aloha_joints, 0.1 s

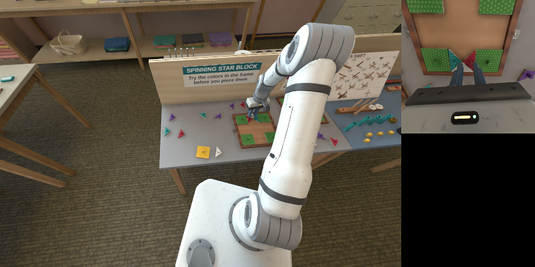R joints -2 43 101 0 36 -24, 609 23 57, 0 -1 -100, -45 89 0, 22. Torso joints 539. Base. Camera -9 169 736, 52 14 -84, 25 -97 0
[-0.044, 0.751, 1.759, -0.008, 0.632, -0.418, 0.20, 0.539, 0.000, 0.000, 0.000]

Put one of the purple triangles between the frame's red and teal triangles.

[0.039, 0.712, 1.764, 0.005, 0.668, -0.537, 0.20, 0.539, 0.000, 0.000, 0.001]
